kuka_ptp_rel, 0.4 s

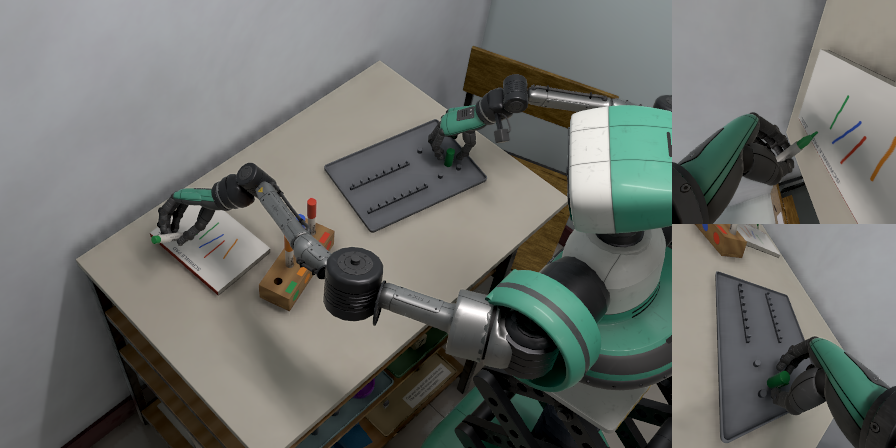R joints 47 62 -43 112 66 -58 5, 519 -207 38, 1 2 -100, 82 57 2, 27, tips 15 26 124, 24 68 126, 6 68 125, -10 40 66, -22 39 60. L joints 97 27 -105 46 41 -60 26, 746 389 79, -2 71 -70, -100 -2 1, 10, tips 14 -35 124, 20 -59 125, 4 -60 125, -13 -61 121, -28 -56 110. Torso joints 205. Base. Camera -145 918 1486, 39 -44 -80, -72 -69 3

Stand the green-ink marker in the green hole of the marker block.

R: PTP_REL {A1 -0.02, A2 -0.07, A3 -0.04, A4 -0.14, A5 0.01, A6 0.05, A7 -0.09}
R: GRIP(10.6)
R: SET_thumb({thumb_x 0.0, thumb_y 6.6, thumb_z 0.0})
R: SET_index({index_x -0.3, index_y -6.5, index_z -0.5})
R: SET_middle({middle_x 0.0, middle_y -7.1, middle_z -0.3})
L: PTP_REL {A1 4.27, A2 5.41, A3 4.82, A4 8.31, A5 12.11, A6 -1.66, A7 -4.99}
L: GRIP(0.0)
L: SET_thumb({thumb_x 1.2, thumb_y -6.7, thumb_z -4.6})
L: SET_index({index_x -0.2, index_y 3.9, index_z -2.2})
L: SET_middle({middle_x 0.4, middle_y 3.0, middle_z -1.4})
L: SET_ring({ring_x 0.5, ring_y 1.3, ring_z -0.4})
L: SET_little({little_x 0.0, little_y 1.0, little_z 0.0})
